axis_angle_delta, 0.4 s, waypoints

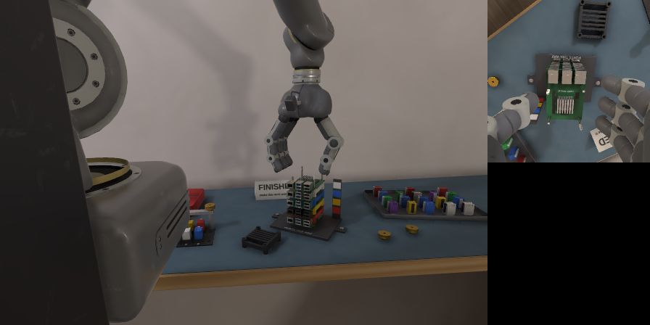R 423 -300 163, 1 3 -100, 51 86 3, 76, tips 0 -51 176, 30 49 178, 0 48 178, -30 49 178. Base. Camera -194 -197 310, 97 5 -23, 5 -100 -4

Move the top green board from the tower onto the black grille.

position: 0.4 -0.7 -4.3; rotation: -0.78 -0.62 0.00 0.4; gripper: 7.6; thumb: 0.0 0.0 0.0; index: 0.0 0.1 0.0; middle: 0.0 0.0 0.0; ring: 0.0 0.0 0.0
base: 0.0 0.0 0.0
